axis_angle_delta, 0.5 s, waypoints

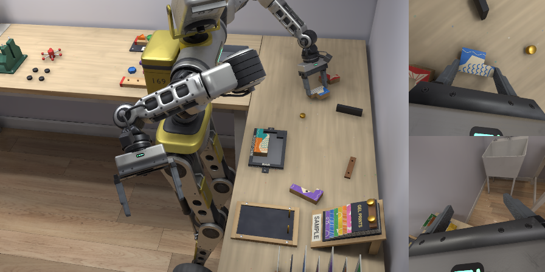R 83 -615 435, 45 -77 -46, -87 -50 -2, 110. L 433 339 37, 27 -30 -91, -75 -66 0, 73. Base. Camera 380 -1206 1250, -20 69 -69, 98 21 -7

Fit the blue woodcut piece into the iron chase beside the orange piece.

right position: 0.0 0.0 0.0
left position: -3.2 -7.8 4.5; rotation: -0.01 0.00 1.00 10.8; gripper: 6.3
